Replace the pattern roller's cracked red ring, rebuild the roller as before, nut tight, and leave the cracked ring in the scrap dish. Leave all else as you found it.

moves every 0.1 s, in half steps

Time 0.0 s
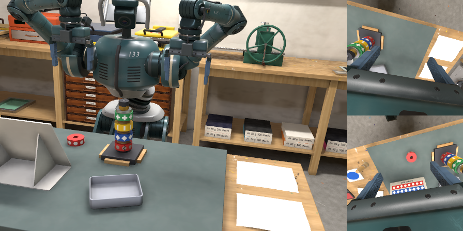C521 R427569532500600501599500483110e370528580 L519571511500600500599500483110e560527574

hold
R500494500 L500494500
R500480500e500482500 L500482500e500482500
R500464500e500464500 L500464500e500464500
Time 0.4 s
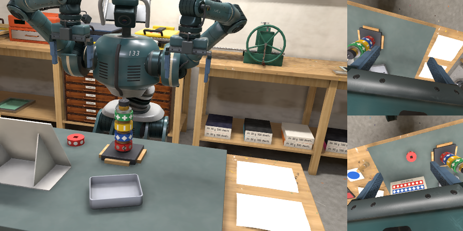C521 R427566532500600501599500483110e370526580 L519568511500600500599500483110e560526574

R500452500e500454500 L500450500e500454500
R500448500e501454501 L500446500e497454500
R500452500e501456501 L500452500e497456500
R500460500e500458500 L500460500e500458500
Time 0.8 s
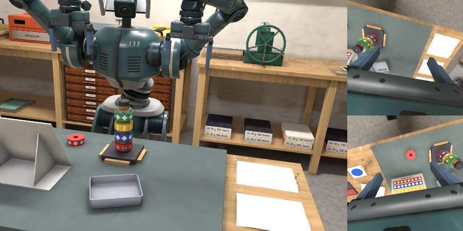C521 R427555532500600501599500483110e370517580 L519558511500600500599500483110e560516574

R500470500e496460499 L500470500e503460500
R500486500e496476499 Le504476498
hold
hold
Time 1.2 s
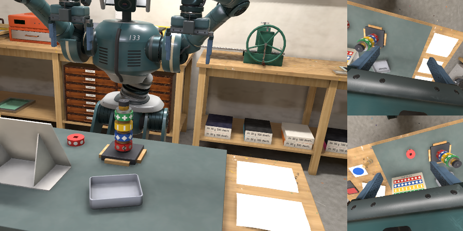C521 R427553532500600501599500483110e370511579 L519555511500600500599500483110e560511573

hold
hold
R500498500
B499503500
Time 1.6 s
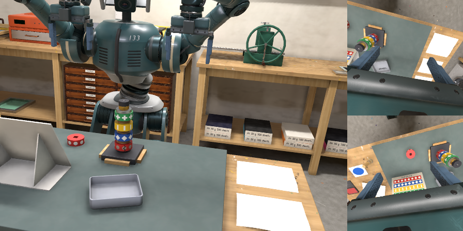C521 R427553532500600501599500483110e370511580 L519555511500600500599500483110e560511574

B498510500
B497517500
B497523500
B496528500
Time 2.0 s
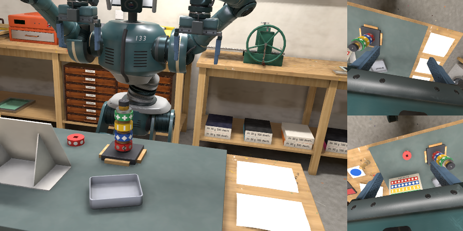C521 R434552532500600501599500483110e376511579 L527555511500600500599500483110e567511574

B495532500
B494534500
B494535500
B495534500
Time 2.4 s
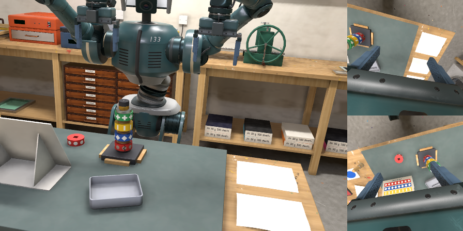C521 R449552531500600501599500483110e390511579 L542555511500600500599500483110e581511573

B495532500
B495528500
B496524500
B497519500
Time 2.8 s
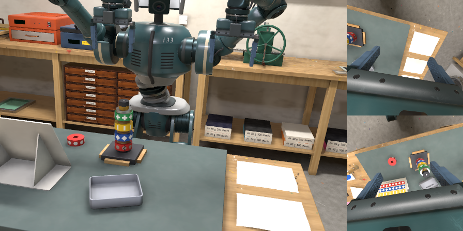C521 R461552531500600501599500483110e403511579 L553555510499600500599500483110e593511573

B498512500
hold
hold
hold
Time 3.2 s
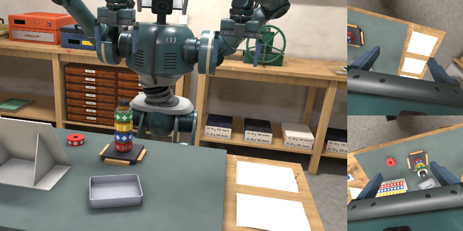C521 R463553531500600501599500483110e406511579 L555555510500600500599500483110e596511573

hold
hold
hold
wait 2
L501500499500502500500
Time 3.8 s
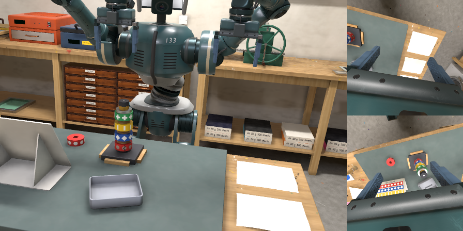C521 R463553531500600501599500483110e406511579 L555555510500600500599500483110e596511573

L506502497497504500500
L510506495494510500500
L515508492490516502500e513502512
L519510488487522502500e516502518
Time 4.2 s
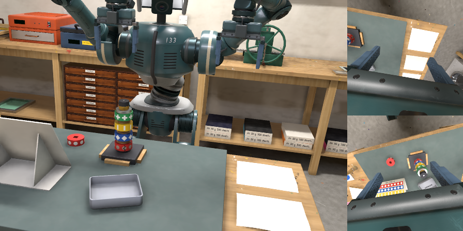C521 R463552531500600501599500483110e406511579 L558556509499600495597500475110e598512574

L522512485486526500500e519506521
L526516484483532498500e523512522
L529518481480538498500e528514526
L529520481477544498500e532518527
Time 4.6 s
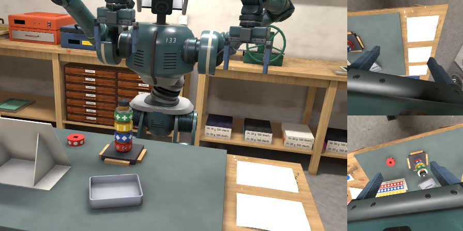C521 R463552531500600501599500483110e406512579 L563560505497598482587494452110e603514579

L528520479474548495500e533520529
L525522479471554492500e535524530
L521524481469560490500e536530532
L515526481466564487500e536534532
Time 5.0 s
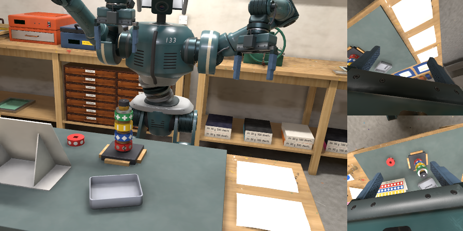C521 R463553531500600501599500483110e406511579 L568565501492593463560475424110e610519585

L507526481464568483500e536538529
L501528482463572478500e536544526
L495532485461572477500e535552522
L488536486460574473500e534558519
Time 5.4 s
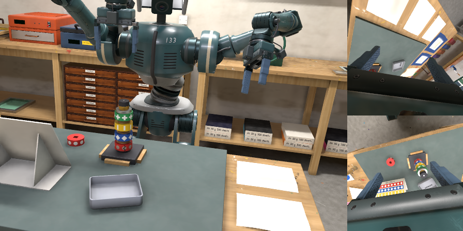C521 R463553531500600501599500483110e406511579 L568571498482582446511447416110e618528591

L478534488457574470500e531562513
L467532491454574467500e529566508
L455528496451574467500e524570504
L443526499450572466500
